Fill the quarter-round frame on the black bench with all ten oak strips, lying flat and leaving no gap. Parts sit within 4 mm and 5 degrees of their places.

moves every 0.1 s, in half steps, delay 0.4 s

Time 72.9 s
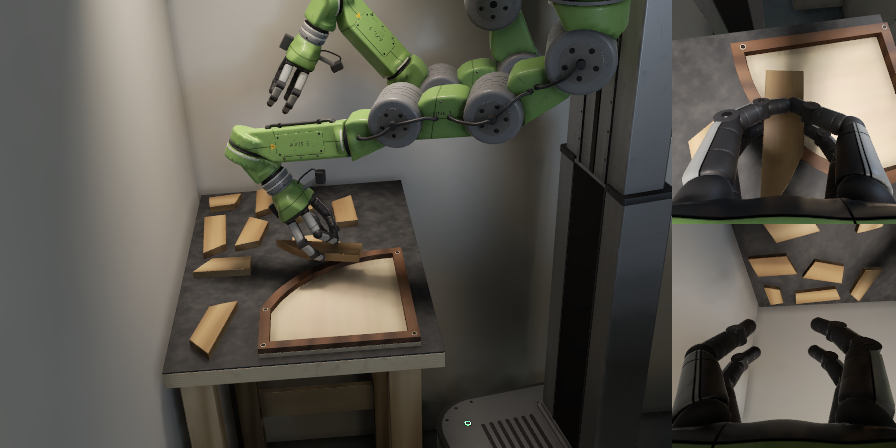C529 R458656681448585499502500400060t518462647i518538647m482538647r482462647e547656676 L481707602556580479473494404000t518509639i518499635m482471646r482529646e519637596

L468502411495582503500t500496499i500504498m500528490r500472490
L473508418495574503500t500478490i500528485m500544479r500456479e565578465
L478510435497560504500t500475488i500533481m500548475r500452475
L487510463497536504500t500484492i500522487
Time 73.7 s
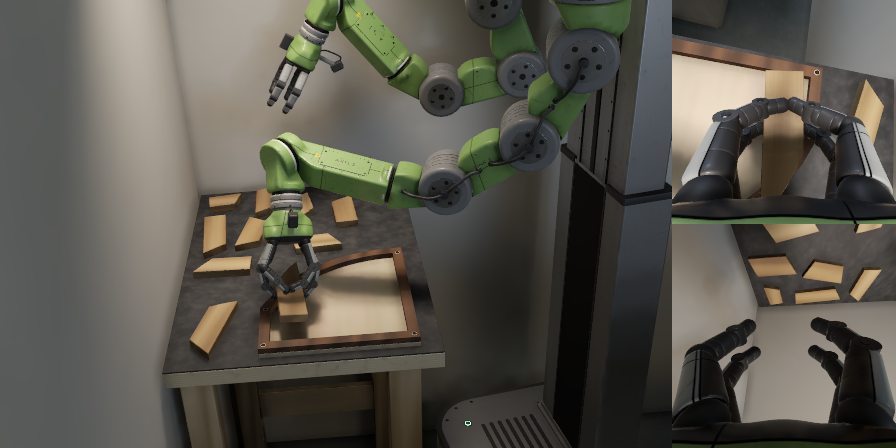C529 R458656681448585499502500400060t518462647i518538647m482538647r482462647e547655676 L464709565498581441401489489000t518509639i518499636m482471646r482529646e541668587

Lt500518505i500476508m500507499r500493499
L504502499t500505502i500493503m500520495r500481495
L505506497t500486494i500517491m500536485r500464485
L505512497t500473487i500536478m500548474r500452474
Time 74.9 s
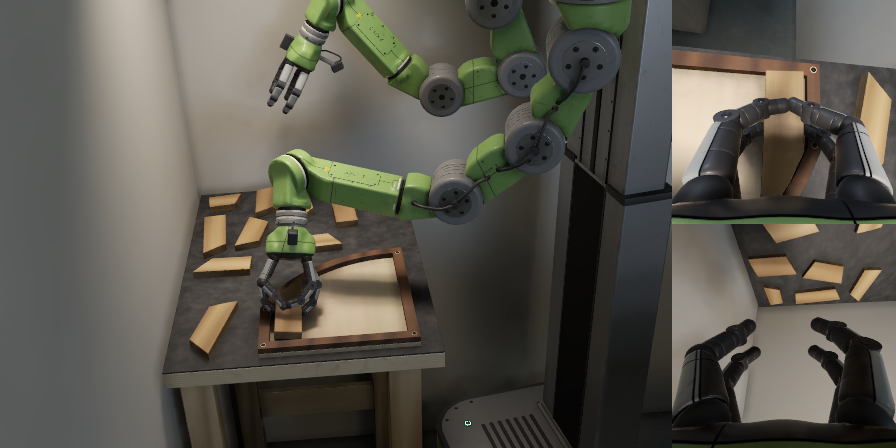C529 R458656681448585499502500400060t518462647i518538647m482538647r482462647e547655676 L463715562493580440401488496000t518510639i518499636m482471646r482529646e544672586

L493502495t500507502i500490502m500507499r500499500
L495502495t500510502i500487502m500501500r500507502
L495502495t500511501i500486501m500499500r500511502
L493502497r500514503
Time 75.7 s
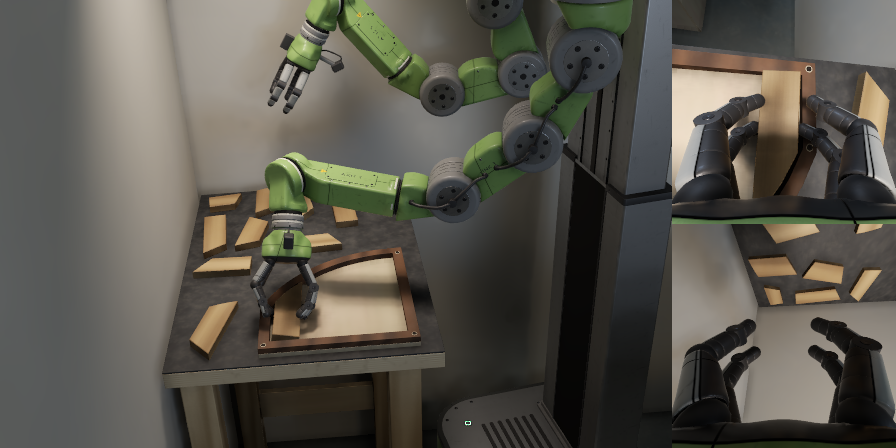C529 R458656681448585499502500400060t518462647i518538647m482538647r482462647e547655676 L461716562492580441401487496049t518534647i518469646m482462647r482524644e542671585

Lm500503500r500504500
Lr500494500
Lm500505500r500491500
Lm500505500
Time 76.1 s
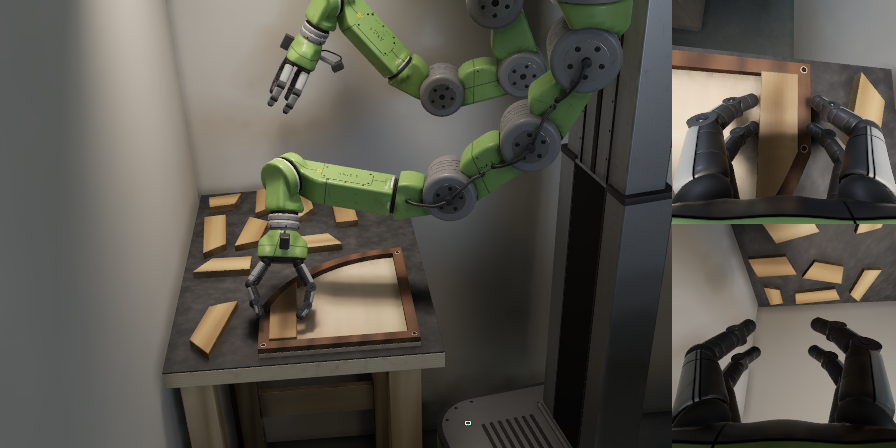C529 R458656681448585499502500400060t518462647i518538647m482538647r482462647e547655676 L459716561492580441401487496057t518537647i518464646m482462647r482540647e540669585

L504498501m500505500
L508498500
L510490500m500505500
L510478500r500498499
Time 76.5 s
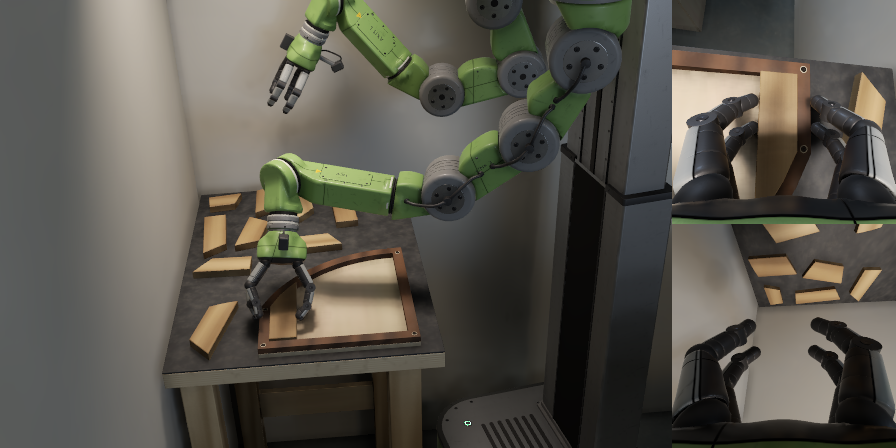C529 R458656681448585499502500400060t518462647i518538647m482538647r482462647e547655676 L459716561492580441401487496057t518537647i518464646m482461647r482541647e540669585

L507464505
L504446521506498499500m500499500
L505446550516498499500t500501500i500498500m500496500r500502500
L505470584527500499500
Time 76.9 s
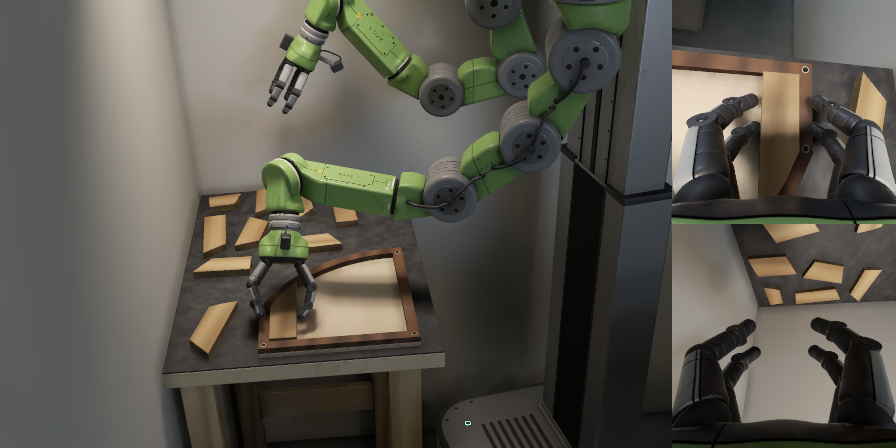C529 R458656681448585499502500400060t518462647i518538647m482538647r482462647e547655676 L460716561492580441401487496057t518537647i518464646m482464647r482539647e542670585

L504492609535500498500
L504500621539498497500m500498500
L505502627541498498500
L507502627543498500500
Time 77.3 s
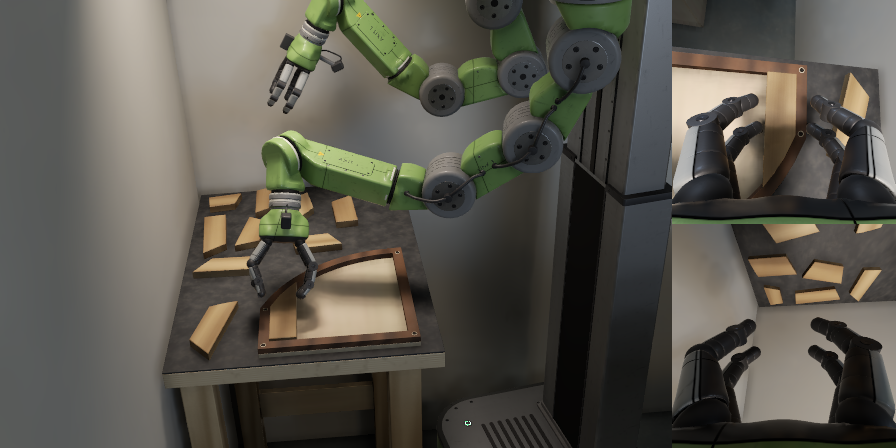C529 R458656681448585499502500400060t518462647i518538647m482538647r482462647e547655676 L461706567492583445401487495057t518537647i518463646m482465647r482536646e541668587

L507502627543498500500
L505504627543498500500
L505504625543498500500
L507504625543498500500
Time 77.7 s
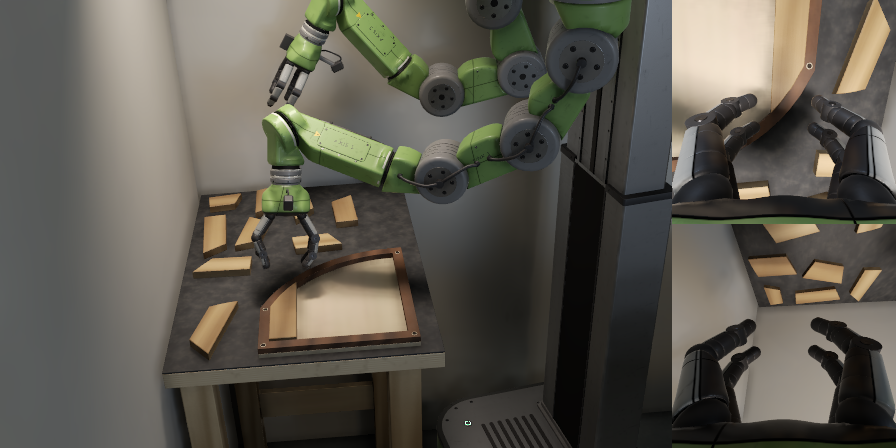C529 R458656681448585499502500400060t518462647i518538647m482538647r482462647e547655676 L461706593493595470401490491060t518538647i518462646m482462647r482538646e538663592

L505504625542498502500
L505504627542496504500
L507506627542496504500
L507504627544496504500
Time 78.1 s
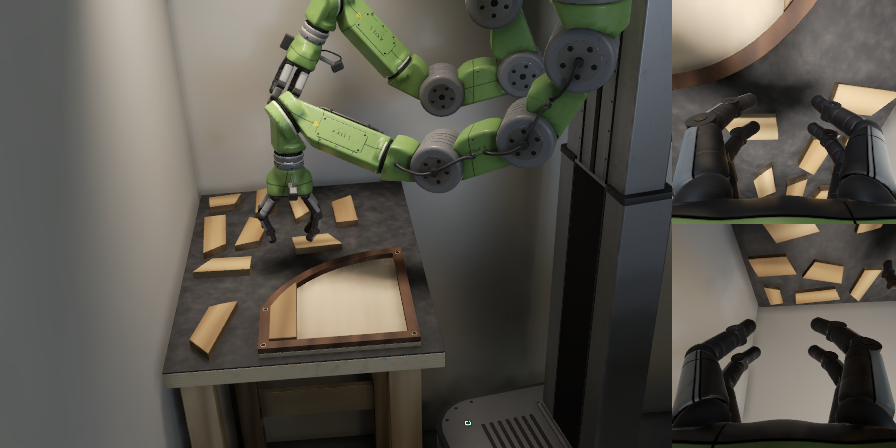C529 R458656681448585499502500400060t518462647i518538647m482538647r482462647e547655676 L462707622493600499401493487060t518538647i518462646m482462647r482538646e538660597

L505504623542496504500
L505506617540496503500
L504504596534496504500
L505502562524496504500
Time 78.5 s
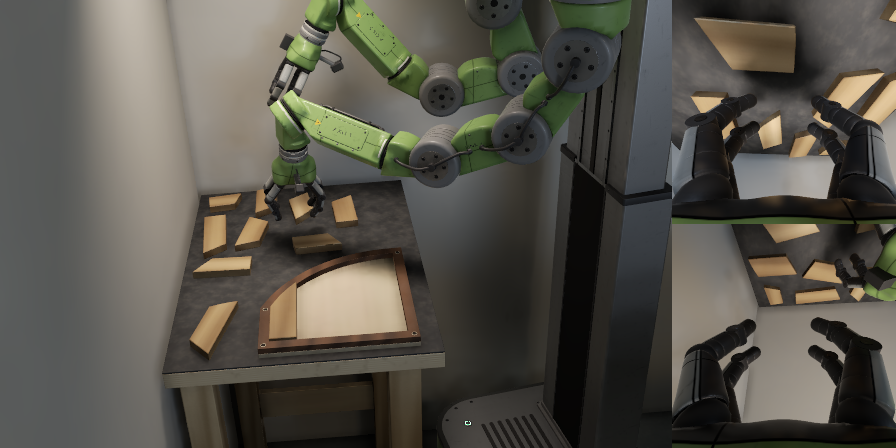C529 R458656681448585499502500400060t518462647i518538647m482538647r482462647e547655676 L463708650492596528401496483060t518538647i518462646m482462647r482538646e538660601

L503500529514498503500
L502500509
hold
hold
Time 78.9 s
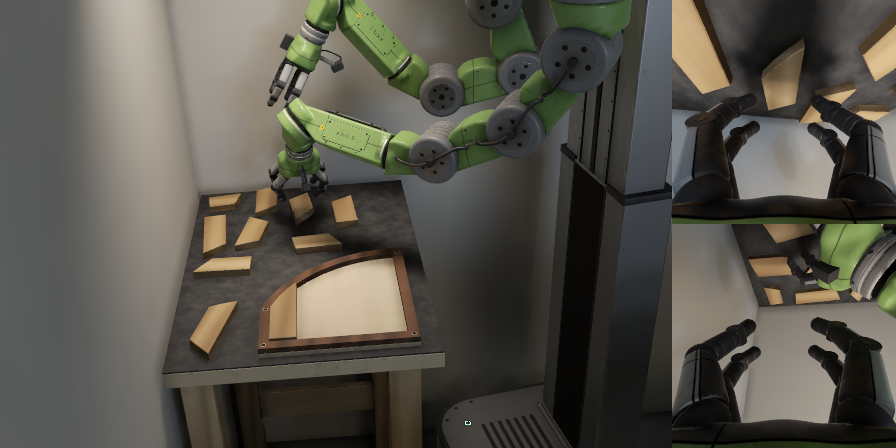C529 R458656681448585499502500400060t518462647i518538647m482538647r482462647e547655676 L464709676489584553402500480060t518538647i518462646m482462647r482538646e539660606

hold
L502508500
L502520500
L502536498
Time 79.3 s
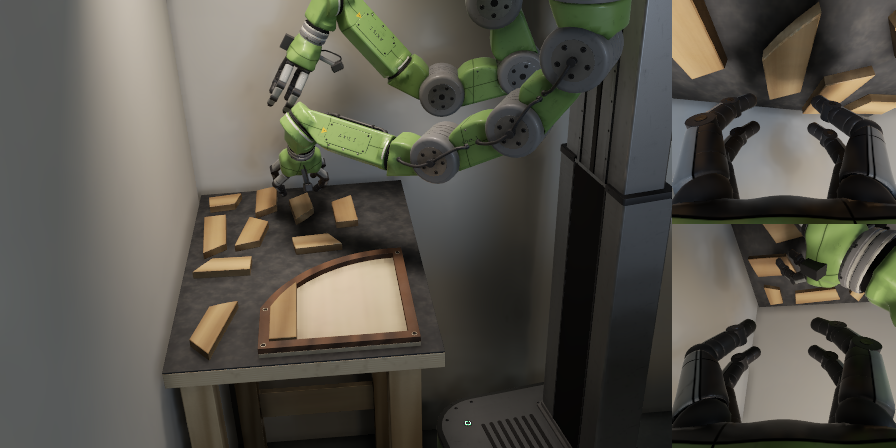C529 R458656681448585499502500400060t518462647i518538647m482538647r482462647e547655676 L464709680488581558402500479060t518538647i518462646m482462647r482538646e539661606

L500544498500500500500t500497500i500503500m500503500r500497500
L503536496t500492500i500508500m500508500r500492500
L502520498t500488500i500512500m500512500r500488500
Lt500488500i500512500m500512500r500488500
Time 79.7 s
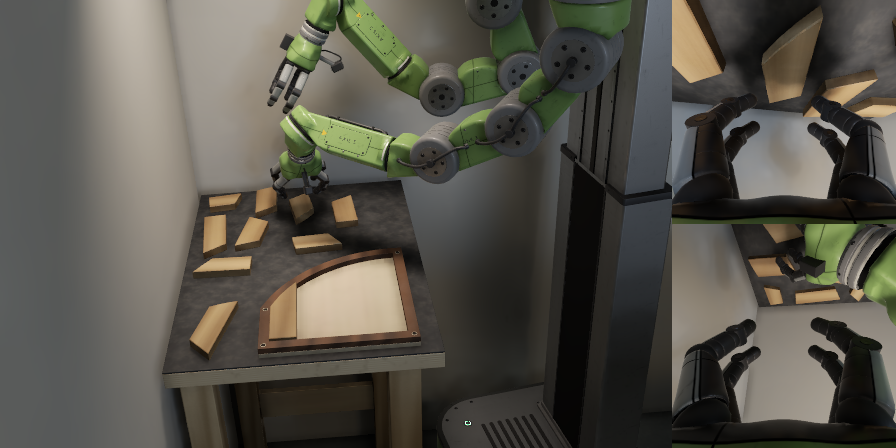C529 R458656681448585499502500400060t518462647i518538647m482538647r482462647e547655676 L464712680488581558402500480060t518538647i518462646m482462647r482538646e539661607

Lt500497499i500504499m500504499r500496499
Lt500485495i500524493m500520493r500480494
Lt500472488i500542481m500535482r500465483
Lt500465483i500549474m500541476r500459476
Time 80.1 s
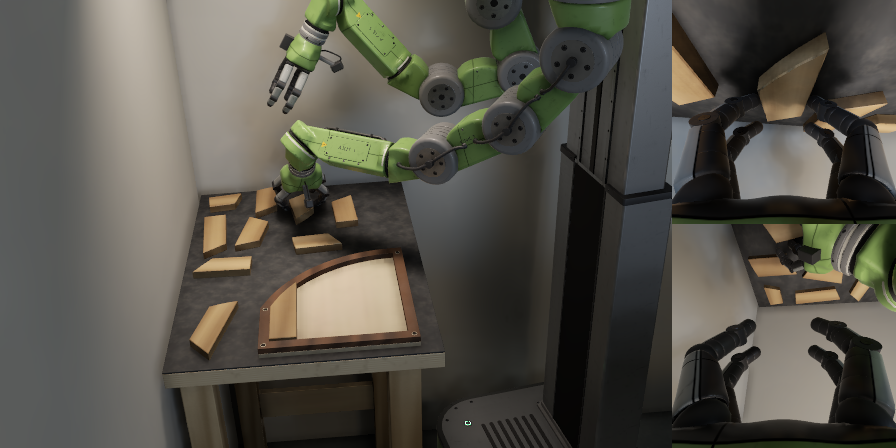C529 R458656681448585499502500400060t518462647i518538647m482538647r482462647e547655676 L463719680488581558402500480047t518531647i518468646m482468647r482532647e539661607

Lt500466484i500548475m500527484r500473484
Lt500462482i500552472m500523488r500477487
Lt500462483m500522489
Lm500522488
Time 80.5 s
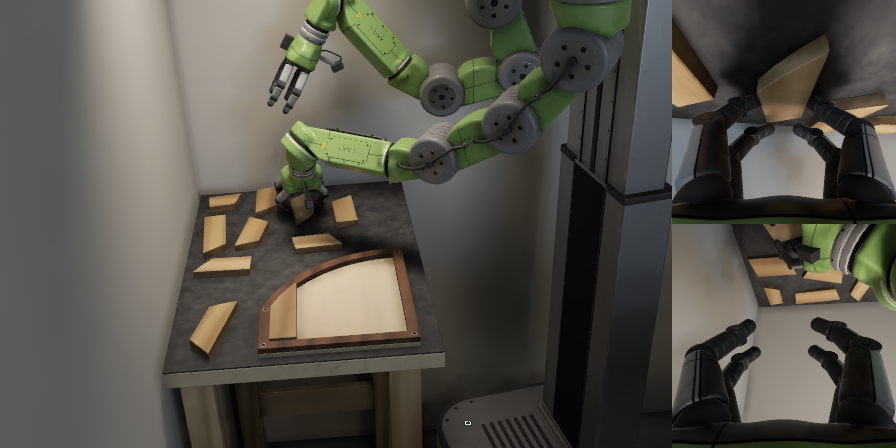C529 R458656681448585499502500400060t518462647i518538647m482538647r482462647e547655676 L463719680488581558402500480043t518529646i518470646m482488641r482512641e539661607

L502498498
L502496498
L502482498t500464484i500551473
L503466496
L504446489500492500500i500551474m500521487r500478486
L507436475500480498500e523522486
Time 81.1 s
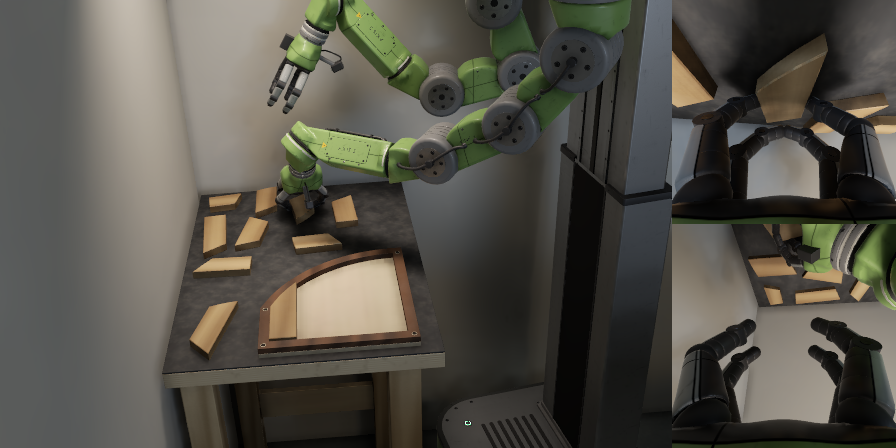C529 R458656681448585499502500400060t518462647i518538647m482538647r482462647e547655676 L463719680488581558402500480042t518528646i518469646m482496639r482506639e539662607

L512452449501456496500e548544472
L516478424503434494500e568558462
L519494410505420495500e577556459
L518498404505414495500e576548463
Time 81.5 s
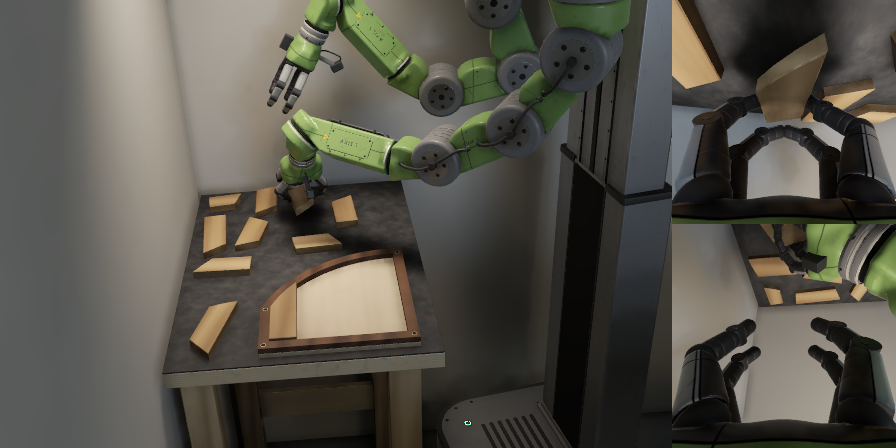C529 R458656681448585499502500400060t518462647i518538647m482538647r482462647e547655676 L464711679485581557403500475042t518528646i518469646m482496639r482506639e540662606

L516500403505412495500e565538469
L514500405507412495500
L514500405507412497500
L514500403506410499500
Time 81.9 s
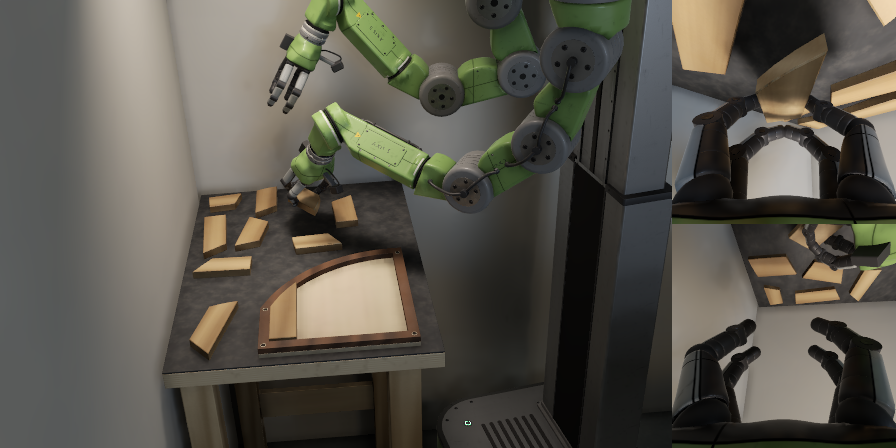C529 R458656681448585499502500400060t518462647i518538647m482538647r482462647e547655676 L466707662462581545427504431042t518528646i518469646m482496639r482506639e554673598

L514500403506410499500
L514500403506410501500t500465485i500550474r500479487
L512500403506410503500
L512500403506410503500
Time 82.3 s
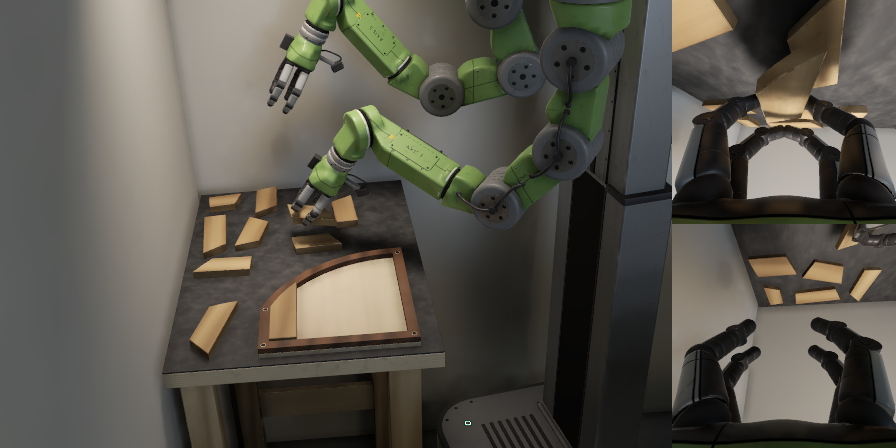C529 R458656681448585499502500400060t518462647i518538647m482538647r482462647e547655676 L468707640443580518485510402042t518528646i518469646m482496639r482506639e566680592

L510498404504412503500
L510498404503410505500
L510500402503410505500
L510500402503412505500
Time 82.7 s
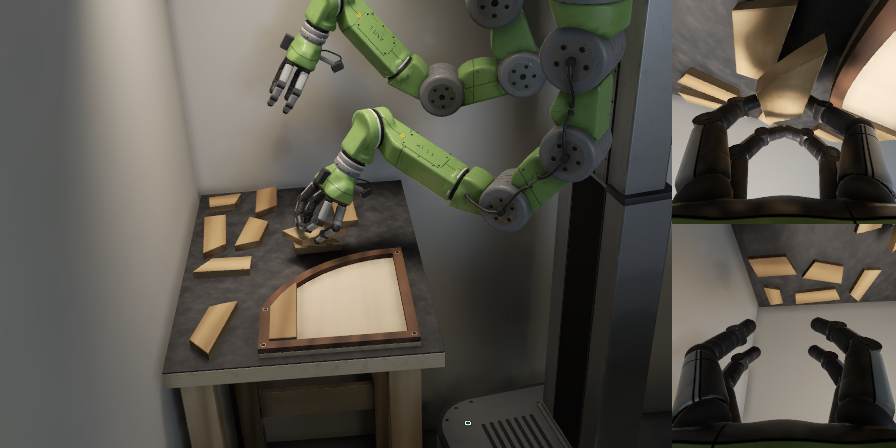C529 R458656681448585499502500400060t518462647i518538647m482538647r482462647e547655676 L471707619442580483548516414042t518528646i518469646m482496639r482506639e570680591

L509506410501420506500
L506512422499430506500
L505512450500454502500
L504508476500478502500
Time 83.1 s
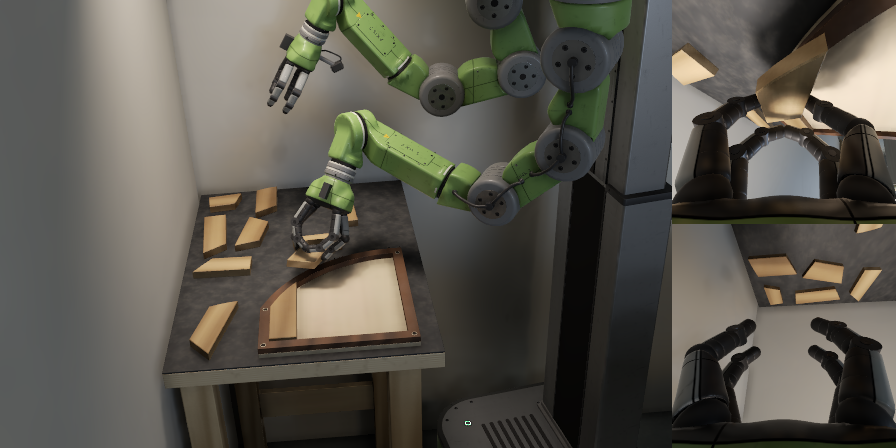C529 R458656681448585499502500400060t518462647i518538647m482538647r482462647e547655676 L473707597462580453590520462042t518528646i518469646m482496639r482506639e564678592

L504504491
hold
L504500501
hold
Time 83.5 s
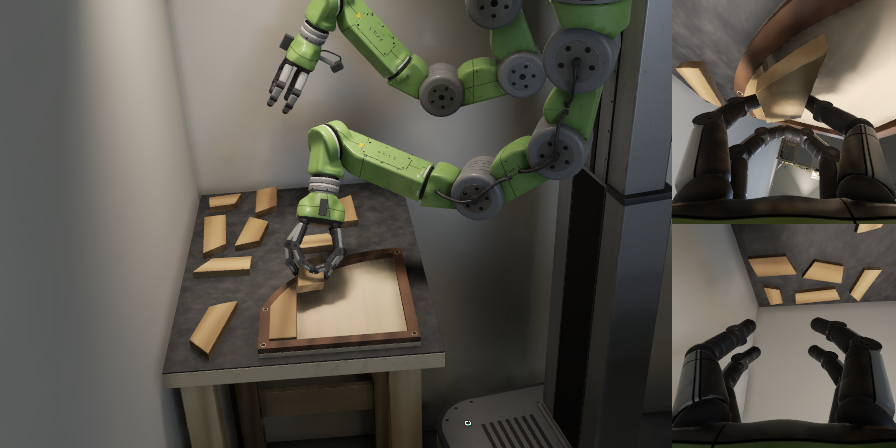C529 R458656681448585499502500400060t518462647i518538647m482538647r482462647e547655676 L475709583483579441597523503042t518528646i518469646m482496639r482506639e556674592

hold
hold
L502504498
L504510499500500502500
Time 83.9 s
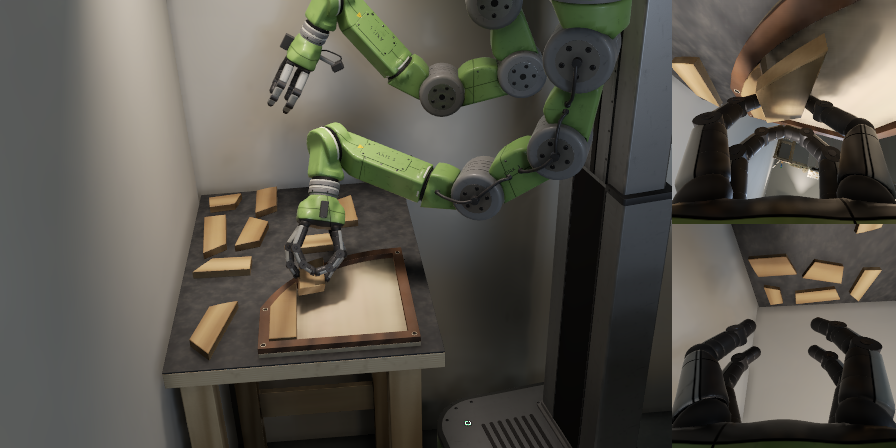C529 R458656681448585499502500400060t518462647i518538647m482538647r482462647e547655676 L475710583483578440597524504042t518528646i518469646m482496639r482506639e556674592

L504520499
L502524498
L500520498
L498512500t500473490i500540483m500516491r500483491
L495504503t500490498i500515497m500506498r500494498
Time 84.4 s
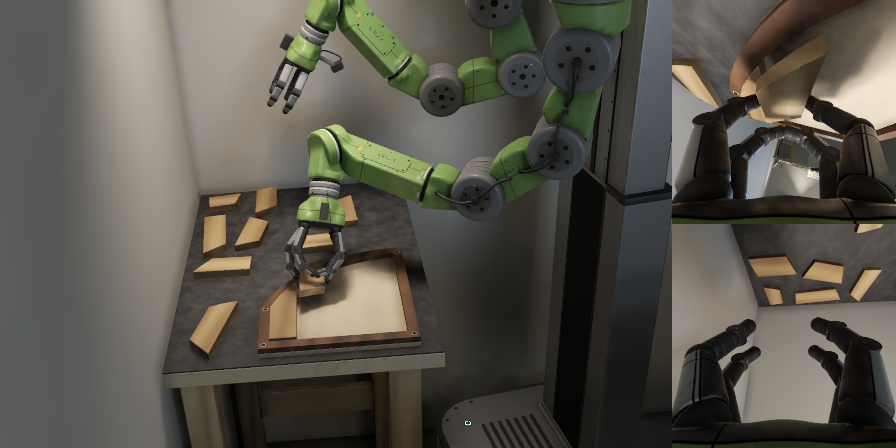C529 R458656681448585499502500400060t518462647i518538647m482538647r482462647e547655676 L475711583483578440597524504042t518528646i518469646m482496639r482506639e556674592

L495500503t500501500i500499500m500500501r500501500
L495500503m500499500
L494500501t500500499i500497500m500499499r500501499
L490498500t500499499i500495500m500498499r500501499
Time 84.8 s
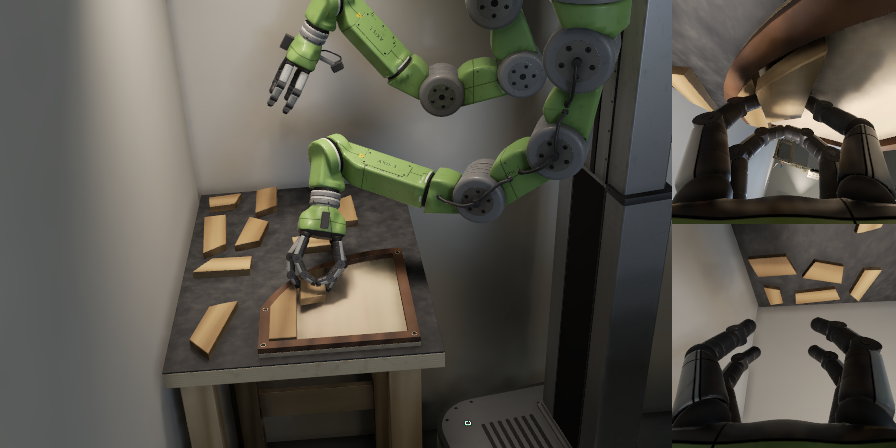C529 R458656681448585499502500400060t518462647i518538647m482538647r482462647e547655676 L475716583483578440597525504042t518528646i518469646m482496639r482506639e557675592

L486496499t500502499i500490501m500491501r500508501
L488496500t500506500i500483502m500478505r500521505
L494496499t500507500i500490501m500475506r500523506
Li500497500m500479505r500520504
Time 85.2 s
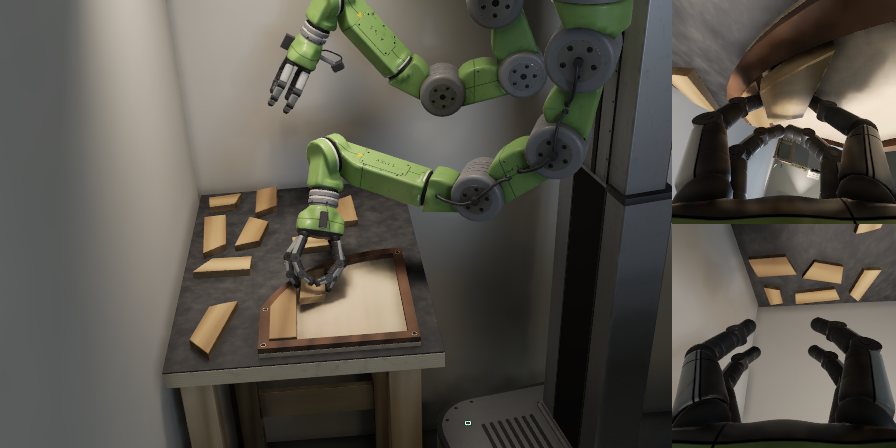C529 R458656681448585499502500400060t518462647i518538647m482538647r482462647e547655676 L474715583483578440597525504046t518533646i518471645m482494640r482508640e556674592

Lt500502500i500503500m500488503r500512502
Lt500500501i500505500m500494501
Lt500498501
Lt500496500m500498500
